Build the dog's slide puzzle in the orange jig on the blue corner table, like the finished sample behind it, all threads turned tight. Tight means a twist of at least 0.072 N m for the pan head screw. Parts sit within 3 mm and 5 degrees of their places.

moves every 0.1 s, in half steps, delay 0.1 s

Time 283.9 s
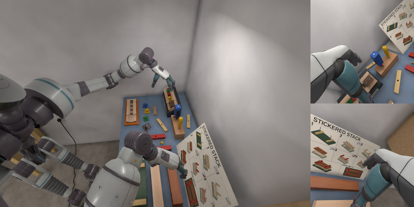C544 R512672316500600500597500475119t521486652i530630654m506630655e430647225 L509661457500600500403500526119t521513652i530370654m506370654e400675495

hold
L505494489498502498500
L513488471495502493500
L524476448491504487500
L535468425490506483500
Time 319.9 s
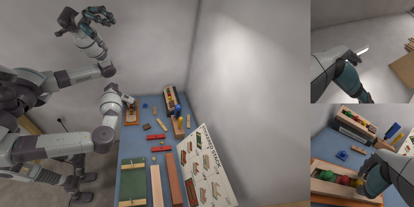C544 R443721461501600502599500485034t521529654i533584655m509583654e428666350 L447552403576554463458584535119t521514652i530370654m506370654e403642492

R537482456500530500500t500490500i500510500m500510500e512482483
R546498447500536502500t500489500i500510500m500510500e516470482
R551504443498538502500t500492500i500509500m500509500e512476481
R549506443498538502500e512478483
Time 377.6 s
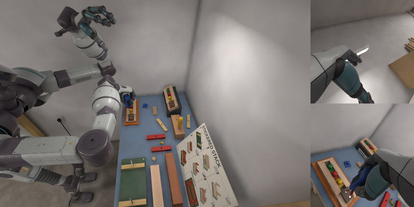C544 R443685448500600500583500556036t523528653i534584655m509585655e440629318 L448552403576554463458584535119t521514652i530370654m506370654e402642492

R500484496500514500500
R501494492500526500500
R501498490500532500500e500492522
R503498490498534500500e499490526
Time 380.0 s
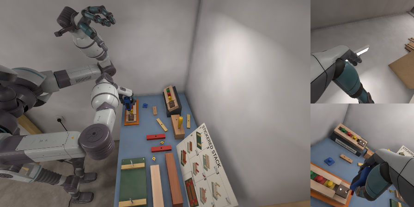C544 R445686441499600500600501509036t522528653i534584655m509585654e440630325 L447552402576554463458584535119t521514652i530370654m506370654e402642492

hold
R500512500
R500512500498502502500
hold
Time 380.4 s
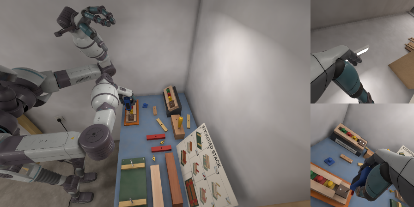C544 R445686441499600499600501509036t522528653i534584655m509585654e440630326 L447552403576554463458584535119t521514652i530370654m506370654e402642492

hold
hold
hold
hold
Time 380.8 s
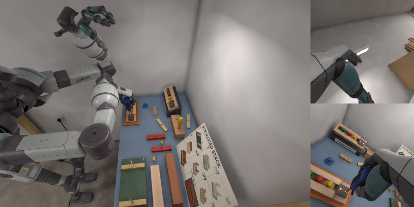C544 R445686441499600499600501509036t522528653i534584655m509585654e440630326 L447552403576554463458584535119t521514652i530370654m506370654e402642492

R500512500
R500512500500502502500
hold
hold
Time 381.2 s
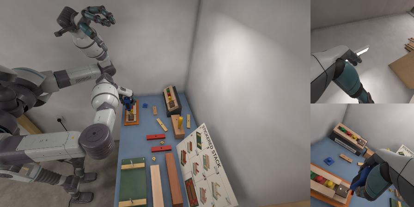C544 R445687441499600499600501508036t522528653i534584655m509585654e440630326 L447552403576554463458584535119t521514652i530370654m506370654e403642492

hold
R500512498
hold
R500512500500502500500
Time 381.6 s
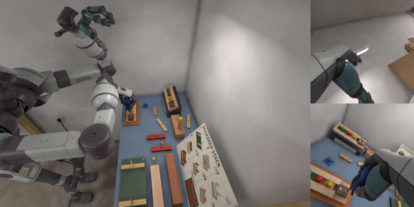C544 R445687441499600499600501508036t522528653i534584655m509585654e440630326 L447552403576554463458584535119t521514652i530370654m506370654e403642492

hold
R498512500
hold
R500512498
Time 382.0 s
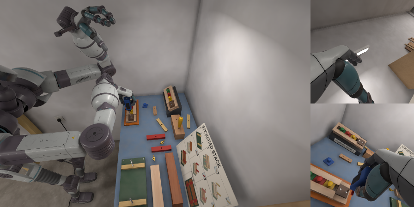C544 R445687441499600500600501507036t522528653i534584655m509585654e440630326 L447552403576554463458584535119t521514652i530370654m506370654e403642492

hold
hold
R500512500500502502500
hold
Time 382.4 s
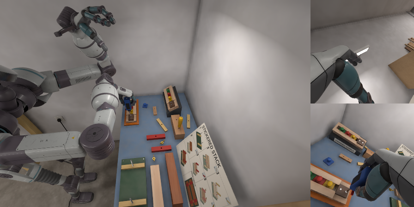C544 R445687441499600500600501506036t522528653i534584655m509586654e440631326 L447552402576554463458584535119t521514652i530370654m506370654e403642492

hold
hold
R500512498t501524494i498486496m500489496
hold
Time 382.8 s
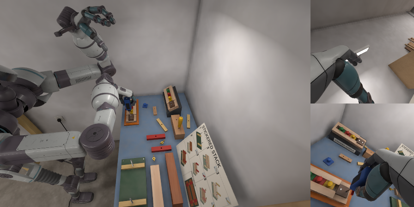C544 R445687441499600500600501506036t521528653i534584655m509585654e440631326 L447552403576554463458584535119t521514652i530370654m506370654e403642492

hold
R500512500
R500512500498502500500
hold
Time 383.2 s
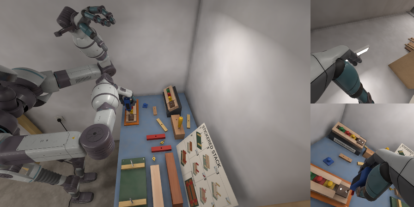C544 R445687441499600499600501505036t520528653i534584654m509585654e440631327 L447552402576554463458584535119t521514652i530370654m506370654e403642492

hold
R502512498500500502500
Rt503525494m500489497
R500512498
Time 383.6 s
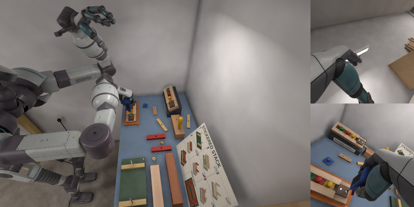C544 R445688441499600499600501505036t520528653i534584654m509586654e440631327 L447552403576554463458584535119t521514652i530370654m506370654e403642492

R500512500500502500500
hold
hold
R502500500500500500500t506525494
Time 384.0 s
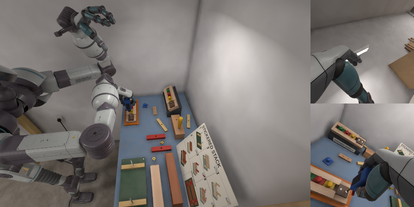C544 R445688441499600500600501505036t518528652i534583654m510586654e440631327 L447552403576554463458584535119t521514652i530370654m506370654e403642492

hold
Rt509525494m498487496
R500500498
Rt513525494i498489497m498486496
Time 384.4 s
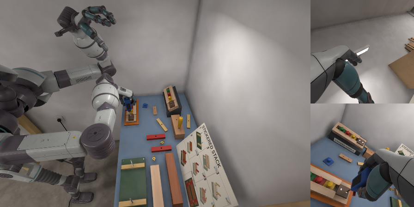C544 R445688442499600500600501506036t515528652i534582654m511588655e440631327 L448552403576554463458584535119t521514652i530370654m506370654e403642492

hold
R500500498500502500500t515525494
R500500500500494500500
R500500500500486502500
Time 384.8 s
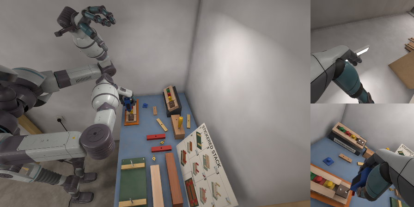C544 R445688441500600499600501508036t521528653i534583655m510586655e440631326 L448552403576554463458584535119t521514652i530370654m506370654e403642492

R500500500500480502500
R500500500500480500500
R500500500502480500500
R500502500502480500500e501496476
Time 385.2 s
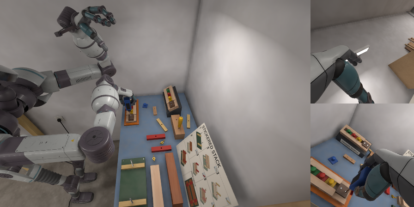C544 R445688441499600499597501523036t526527653i534584655m510584654e440631322 L448552403576554463458584535119t521514652i530370654m506370654e403642492

R500502500500478500500t502526493i498486496m499491496
R500500500500480500500
R500502500502488502500
Rt500526493m499492497
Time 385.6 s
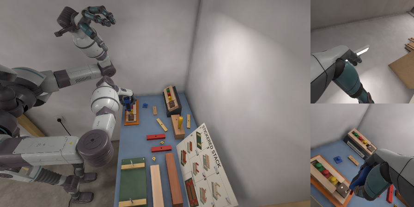C544 R445688441499600499594501535036t526528653i533584655m509584654e440630319 L447552403576554463458584535119t521514652i530370654m506370654e402642492

hold
R500500502500500500500
R500498502
R500492500500504500500t500525493m500491497
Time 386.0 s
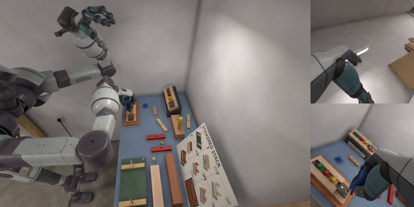C544 R445688441499600499593501536036t525528653i533584655m509584654e440630318 L448552403576554463458584535119t521514652i530370654m506370654e402642492

R500484500500508500500
hold
R500492500
hold
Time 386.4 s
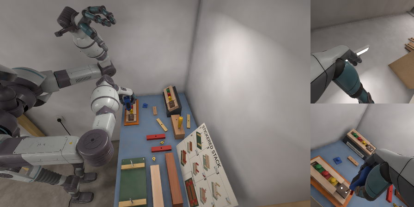C544 R445686441499600499595501533036t524528653i533584655m509585654e440630319 L447552403576554463458584535119t521514652i530370654m506370654e402642492

hold
Rt500525494
hold
R500492500
R500484500
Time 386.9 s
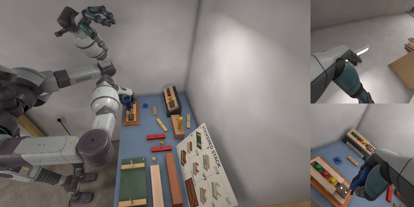C544 R445685441499600499595501533036t523528653i533584655m509585654e440630319 L448552403576554463458584535119t521514652i530370654m506370654e402642492

R508474499
R523468497500502500500
R551468494500504500500e501480490
R579478493500506500500e501484488
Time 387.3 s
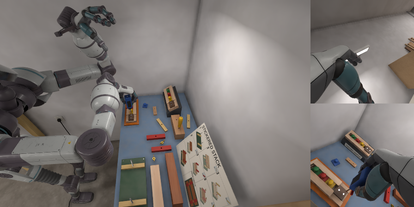C544 R450680441499600499595501531036t523528653i533584655m509585654e440627318 L447552403576554463458584535119t521514652i530370654m506370654e402642492

R600488489500506500500e501492490
R608492488500508500500e501496492
R610496488502508498500e500498496
R608496490502508498500e500500500
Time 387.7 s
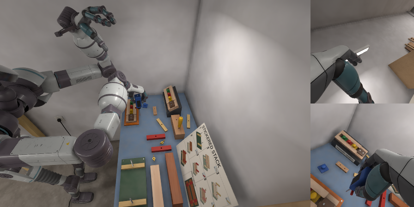C544 R471678439498600499596502526036t523528653i533584655m509585654e441625316 L448552403576554463458584535119t521514652i530370654m506370654e403642492

R606494488500506498500e500500504
R606494488500506498500e499500508
R608494488500508498500t500525494e498500514
R608494490500508498500e499500524
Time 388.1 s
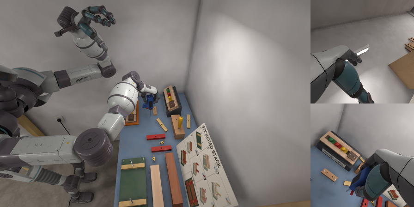C544 R491677436498600499597502522036t523528653i533584655m509585654e440625317 L448552403576554463458584535119t521514652i530370654m506370654e403642492

R608492490500508498500e499500528
R608490490502508498500e498498532
R608486490502508498500e496496540
R608486490500508496500e494496552
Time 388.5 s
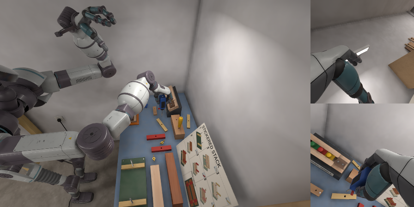C544 R513676434498600500599502517036t521528653i533584655m509585654e440625323 L448552403576554463458584535119t521514652i530370654m506370654e403642492

R604490490500506496500e493498558
R600496491500506496500e491502563
R581506493500506496500e489504559
R553518496
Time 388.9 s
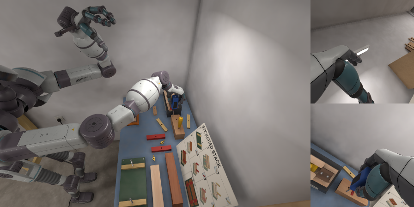C544 R536675432498600500599502512036t521528653i533584655m509585654e438625338 L448552403576554463458584535119t521514652i530370654m506370654e403642492

R526518499
R508510499500502498500
hold
hold
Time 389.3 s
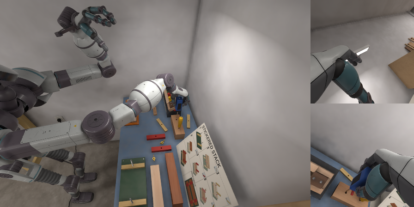C544 R539678431499600500599501510036t521528653i533584655m509585654e437627341 L448552403576554463458584535119t521514652i530370654m506370654e402642492

hold
R500504498
R498510496
R498518496
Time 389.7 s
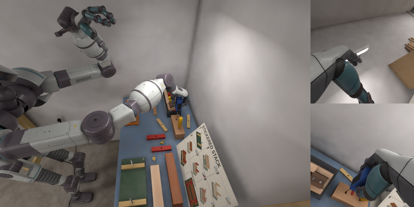C544 R539679431499600500599501510036t521528653i533584655m509585654e437627341 L448552403576554463458584535119t521514652i530370654m506370654e402642492

R498524498
R498542500
R500558500
R500562500t503525494i498487497
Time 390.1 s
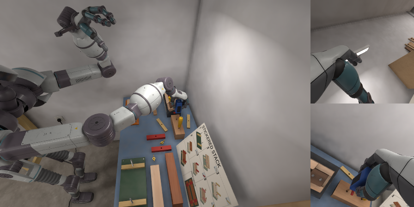C544 R539686431499600500599501510036t521528653i533584655m509585654e438630340 L448552403576554463458584535119t521514652i530370654m506370654e402642492

R500552500e500522502
R500534500
R498518500
R498506500
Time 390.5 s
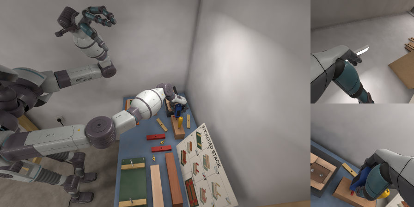C544 R539696431499600500599501510036t522528653i533584655m509585654e437636341 L448552403576554463458584535119t521514652i530370654m506370654e403642492

hold
hold
hold
R500500500498500500500t501513497i500493498m500494498
Rt500499500i500499500m500499500
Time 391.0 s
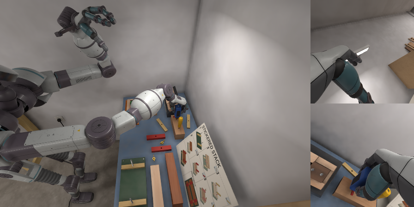C544 R539697431499600499599501510036t522528653i533584655m509586655e437636341 L448552403576554463458584535119t521514652i530370654m506370654e403642492

Ri500501500m500501500
R498494500
R500478500t500501500i500501500m500501500
R500456500t500500499i500501500m500501500
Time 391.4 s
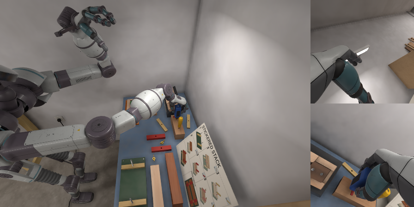C544 R539695431499600499599501510041t521525653i533586655m509587655e437636341 L448552403576554463458584535119t521514652i530370654m506370654e403642492

R500430500t500496500i500506500m500505500
R496416500t500492500i500510500m500509500
R480418502t500490500i500512499m500511499e504452480
R457432503t500490500i500511499m500511499
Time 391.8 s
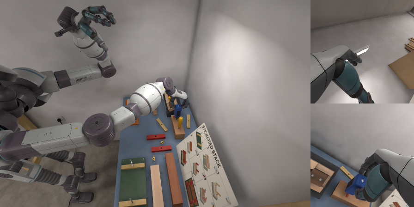C544 R538680431499600499599501510056t521519653i533595655m509596655e438628339 L447552403576554463458584535119t521514652i530370654m506370654e403642492

R437448505t500490500i500510500m500510500
R427458506t500490500i500510500m500510500
R429472506t500489500i500511500m500511500
R443478504e503484472
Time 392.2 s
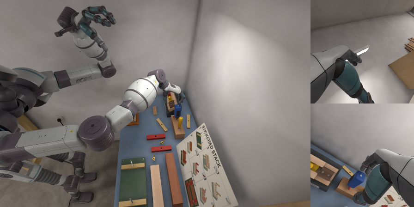C544 R524671432500600499599500510081t521507653i533608655m510609654e439623329 L448552402576554463458584535119t521514652i530370654m506370654e403642492

R470488503t500496500e500488484
R490496503e500492500
hold
hold
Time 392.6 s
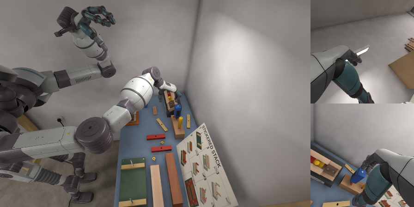C544 R520669432500600499599500510090t521502653i533613654m510613654e440621328 L447552403576554463458584535119t521514652i530370654m506370654e402642492

hold
hold
hold
hold
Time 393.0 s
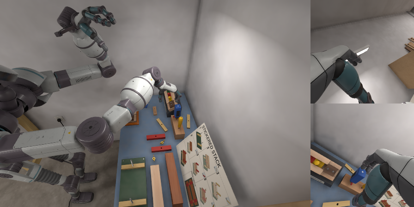C544 R520669432499600499599501510090t521502653i533613654m510613654e440621328 L447552403576554463458584535119t521514652i530370654m506370654e402642492

R500500500
hold
hold
hold
